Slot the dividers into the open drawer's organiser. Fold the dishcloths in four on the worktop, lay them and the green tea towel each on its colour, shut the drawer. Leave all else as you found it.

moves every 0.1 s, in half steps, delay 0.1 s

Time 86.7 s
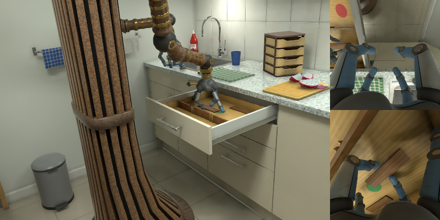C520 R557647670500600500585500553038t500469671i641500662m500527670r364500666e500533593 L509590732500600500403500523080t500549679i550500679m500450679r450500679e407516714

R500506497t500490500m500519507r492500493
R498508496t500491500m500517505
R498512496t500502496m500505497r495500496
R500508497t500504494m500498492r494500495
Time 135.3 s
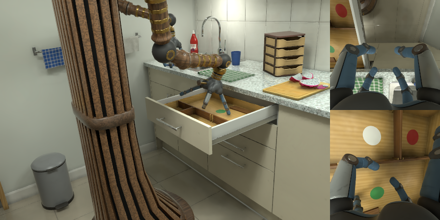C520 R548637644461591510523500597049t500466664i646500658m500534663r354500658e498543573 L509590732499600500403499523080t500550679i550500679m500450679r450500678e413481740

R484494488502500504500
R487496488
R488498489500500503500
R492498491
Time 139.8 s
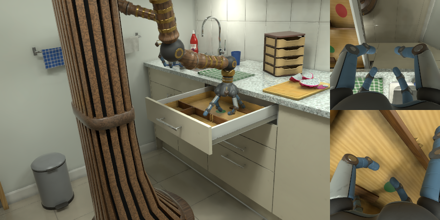C520 R577646634491599494447500585049t500466664i646500658m500534663r354500658e507542575 L509590732499600500403499523080t500550679i550500679m500450679r450500678e413481740

R506500502
R504500501
R504500501
R504500501501500498500
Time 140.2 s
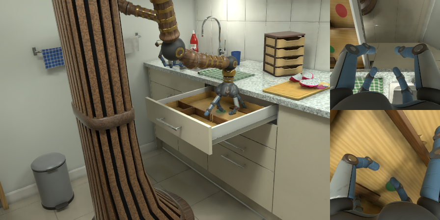C520 R579646635491599494447500585049t500466664i646500658m500534663r354500658e508541576 L509590732499600500403499523080t500550679i550500679m500450679r450500678e413481740

R502502501
R500504500
R503504500
R501504498
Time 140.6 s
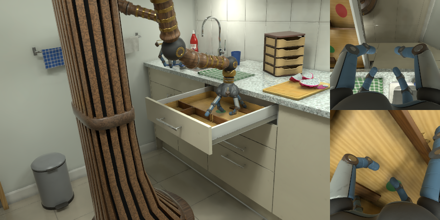C520 R579647635492599494447500585049t500466664i646500658m500534663r354500658e509541577 L509590732499600500403499523080t500550679i550500679m500450679r450500678e413481740

R500504497
Rr499500499
hold
hold
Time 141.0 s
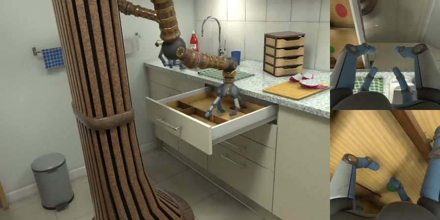C520 R579648635492600495447500585049t500466664i646500658m500534663r353500657e509540577 L509590732499600500403499523080t500550679i550500679m500450679r450500678e413481740

R498500496r500499500
R496500495
R493500492500502503500r501500501
R492498491499502504500
R489498492r501500501
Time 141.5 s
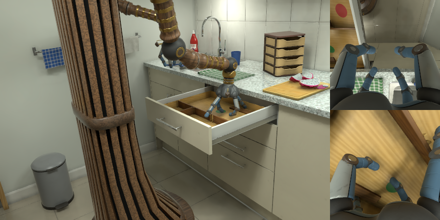C520 R578648634491599495448500585049t500466664i646500658m500534663r352500656e509541577 L509590732499600500403499523080t500550679i550500679m500450679r450500678e413481740

R487500491496500505500
R487498491r503500503
R489496492496500505500r504500503
R489496492
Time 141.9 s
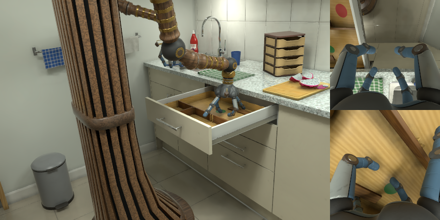C520 R576648633489599493448500585049t500466664i646500658m500534663r353500656e508541576 L509590732499600500403499523080t500550679i550500679m500450679r450500678e413481740

R490494490499500504500
R488494489498500506500r502500501
R490492490r503500503e499494514
R490492493498500503500e498494513
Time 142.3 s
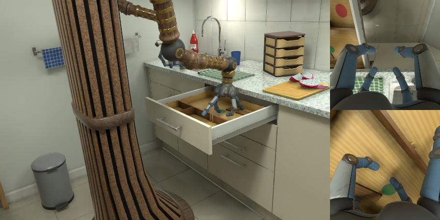C520 R574647632486599492448500585049t500466664i646500658m500534663r355500657e508541575 L509590732499600500403499523080t500550679i550500679m500450679r450500678e413481740

R490492493498500503500r503500503
R493494492498500503500r501500501
R495494494r499500499
R498496496
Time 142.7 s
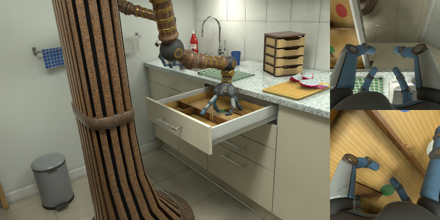C520 R572645631484598490448500585049t500466664i646500658m500534663r356500659e507541575 L509590732499600500403499523080t500550679i550500679m500450679r450500678e413481740

Rr498500499
hold
hold
R501498496
R502498494
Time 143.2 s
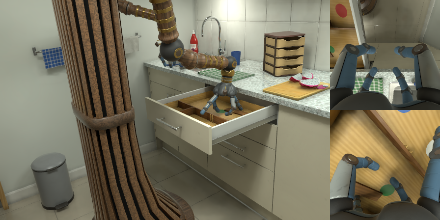C520 R572645631484598490448500585049t500466664i646500658m500534663r354500658e507541575 L509590732499600500403499523080t500550679i550500679m500450679r450500678e413481740

R505498494499500502500
R506498492
R505496489499498502500
R503494485
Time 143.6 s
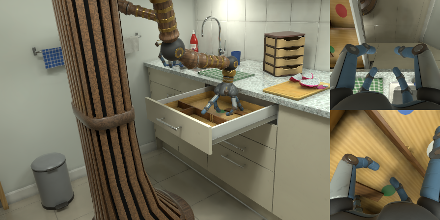C520 R574645629483598489447500585049t500466664i646500658m500534663r354500658e508541576 L509590732499600500403499523080t500550679i550500679m500450679r450500678e413481740

R500494483499500504500
R497494483
R495492486498500503500
R491492488496500505500
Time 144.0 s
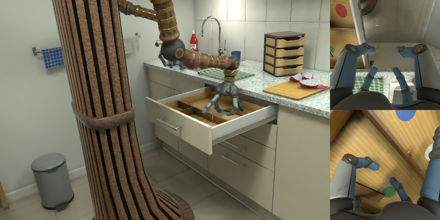C520 R574644626481597489447499585049t500466664i646500658m500534663r354500658e508541575 L509590732499600500403499523080t500550679i550500679m500450679r450500678e413481740

R489494492496500505500
R489494492496500505500
R489492492496500505500
R489492492496500505500
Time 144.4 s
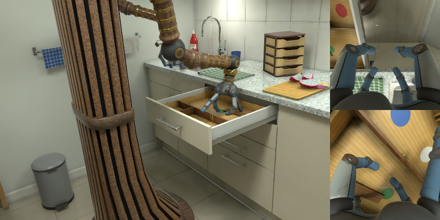C520 R571643625477596486447500585049t500466664i646500658m500534663r354500658e508541575 L509590732499600500403499523080t500550679i550500679m500450679r450500678e413481740

R487492491496500505500
R487492488498500506500
R487492488498500506500
R487492491496500505500
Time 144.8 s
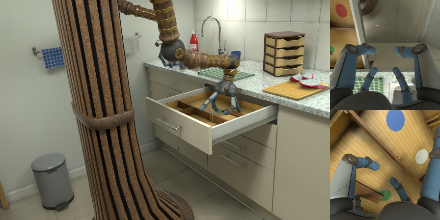C520 R569641623474595484447500585049t500466664i646500658m500534663r354500658e508542574 L509590732499600500403499523080t500550679i550500679m500450679r450500678e413481740

R489492492498500503500
R489494492498500503500
R490496493
R494496495500500503500
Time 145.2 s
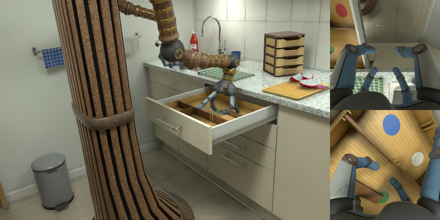C520 R566640622471594482447500585049t500466664i646500658m500534663r354500658e507542573 L509590732499600500403499523080t500550679i550500679m500450679r450500678e413481740

hold
hold
hold
R498500499
R496498502
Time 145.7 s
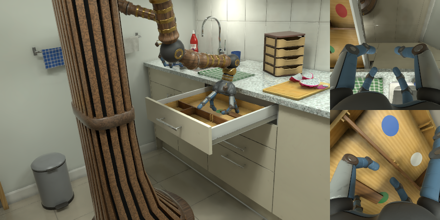C520 R566639622470594482447499585049t500466664i646500658m500534663r354500658e507542573 L509590732499600500403499523080t500550679i550500679m500450679r450500678e413481740

R492498504
R490498503497500500500
R492498501
R493496500499500502500
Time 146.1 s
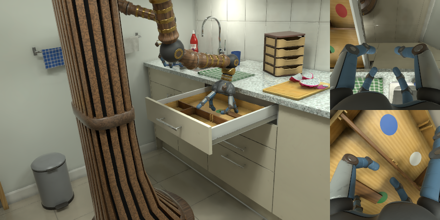C520 R564639623470594481447500585049t500466664i646500658m500534663r354500658e507542574 L509590732499600500403499523080t500550679i550500679m500450679r450500678e413481740

R492496497
R492496494499500504500
R490496493
R490496493498500503500
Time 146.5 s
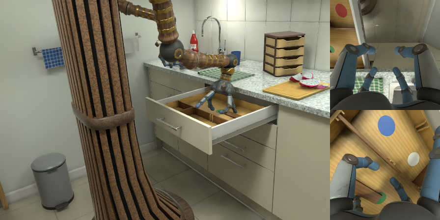C520 R563639622469593480447500585049t500466664i646500658m500534663r354500658e507542574 L509590732499600500403499523080t500550679i550500679m500450679r450500678e413481740

R489496492498500503500
R489494492498500503500
R487494491498500503500
R487494491498500503500
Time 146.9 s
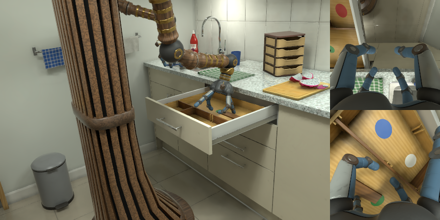C520 R561638621467592479447500585049t500466664i646500658m500534663r354500658e506542573 L509590732499600500403499523080t500550679i550500679m500450679r450500678e413481740

R487494488
R488494489499500504500
R490496493
R494496495
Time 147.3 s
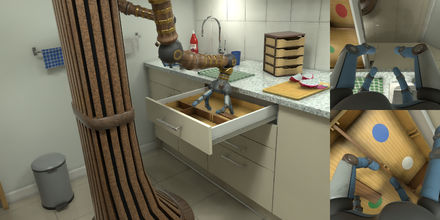C520 R558637620464591478447500585049t500466664i646500658m500534663r354500658e505543571 L509590732499600500403499523080t500550679i550500679m500450679r450500678e413481740

hold
hold
hold
R498494499500502500500
R499488502
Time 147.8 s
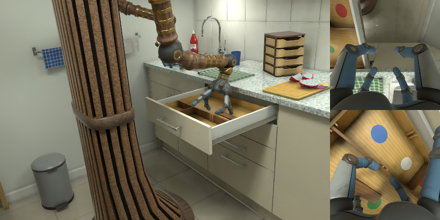C520 R557637619464591478447500585049t500466664i646500658m500534663r354500658e505543571 L509590732499600500403499523080t500550679i550500679m500450679r450500678e413481740

R500478503501504498500
R502470507501506498500
R502470507501508498500e495496514
R504476508501510498500
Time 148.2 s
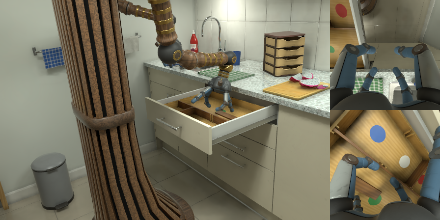C520 R558632621464591479450500587049t500466664i646500658m500534663r354500658e504543570 L509590732499600500403499523080t500550679i550500679m500450679r450500678e413481740

R508486509502516494500
R511494508502522491500
R512496507502524491500
R514496508502526491500
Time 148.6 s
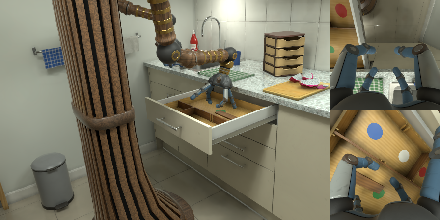C520 R560629623466593484461501592049t500466664i646500658m500534663r354500658e503543570 L509590732499600500403499523080t500550679i550500679m500450679r450500678e413481740

R514498508503526490500
R514498508503526490500
R514498508503526490500
R514498508503528490500
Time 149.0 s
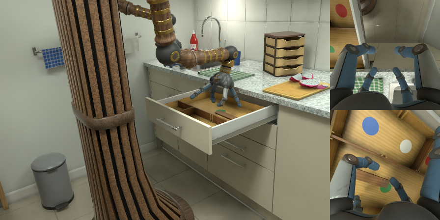C520 R563629626470595491480502598049t500466664i646500658m500534663r354500658e502544569 L509590732499600500403499523080t500550679i550500679m500450679r450500678e413481740

R512498507503528490500
R512498507503526490500
R512498504503526490500
R512498504503526490500e490504493
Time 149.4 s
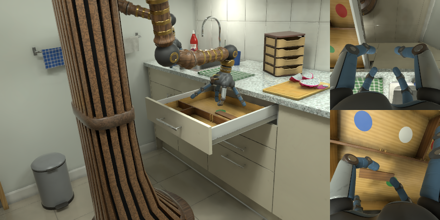C520 R566629628477597498501502600049t500466664i646500658m500534663r354500658e501545566 L509590732499600500403499523080t500550679i550500679m500450679r450500678e413481740

R511500505502526491500
R510498507500526493500
R511498505499528494500
R512500504496528495500
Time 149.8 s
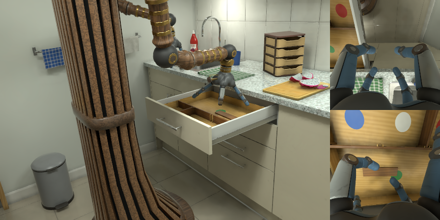C520 R570629630484599503521501598049t500466664i646500658m500534663r354500658e499546564 L509590732499600500403499523080t500550679i550500679m500450679r450500678e413481740

R512502504496528495500
R511500505498528493500
R509500504498528493500
R512502504498526493500
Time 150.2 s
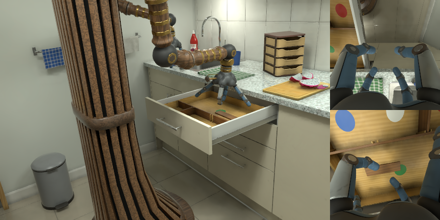C520 R572629632488599503542502591049t500466664i646500658m500534663r354500658e499545566 L509590732499600500403499523080t500550679i550500679m500450679r450500678e413481740

R510502503498526496500e494492525
R509502504498528496500
R509504504498528493500
R509506502498528493500
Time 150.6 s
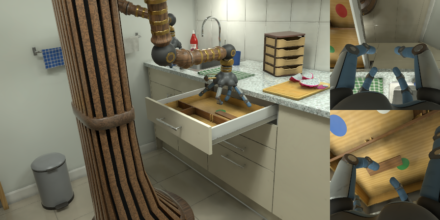C520 R575630634493600503563502578049t500466664i646500658m500534663r354500658e497544569 L509590732499600500403499523080t500550679i550500679m500450679r450500678e413481740

R506506502496528495500
R506506502496526495500
R506506502496526495500
R506508499496524495500
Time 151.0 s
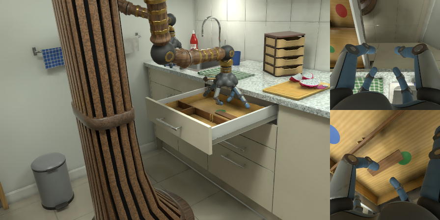C520 R577632634498600501578501563049t500466664i646500658m500534663r354500658e496543572 L509590732499600500403499523080t500550679i550500679m500450679r450500678e413481740

R503516500500516497500
R501526498501508498500
R502532497501506498500
R502532497
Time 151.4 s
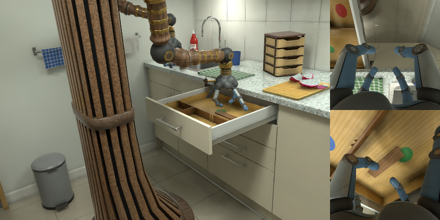C520 R578635635499600500584500554049t500466664i646500658m500534663r354500658e497543573 L509590732499600500403499523080t500550679i550500679m500450679r450500678e413481740

R500524497
R500512497500500500500e501494516
R500504497
hold
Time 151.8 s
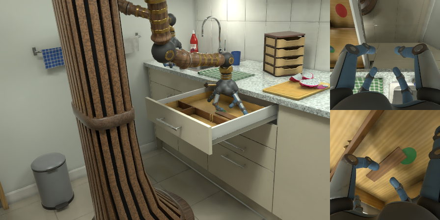C520 R579641635499600500585500553049t500466664i646500658m500534663r354500658e497542575 L509590732499600500403499523080t500550679i550500679m500450679r450500678e413481740

hold
hold
R498500496
R500504497
R500508497500502500500
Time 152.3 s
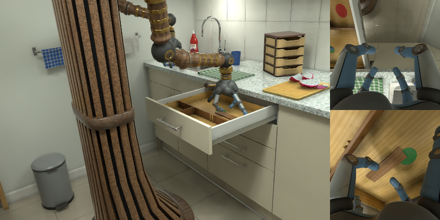C520 R579641634500600500585500553049t500466664i646500658m500534663r354500658e497542576 L509590732499600500403499523080t500550679i550500679m500450679r450500678e413481740

R500512497
R500512497
R500512497501502498500
R500514497
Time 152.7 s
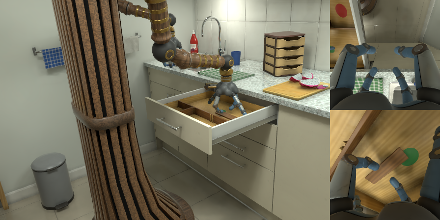C520 R579645635500600500586500551049t500466664i646500658m500534663r354500658e498542576 L509590732499600500403499523080t500550679i550500679m500450679r450500678e413481740

R498514496
R500514497
R500514497
R500512497500502500500
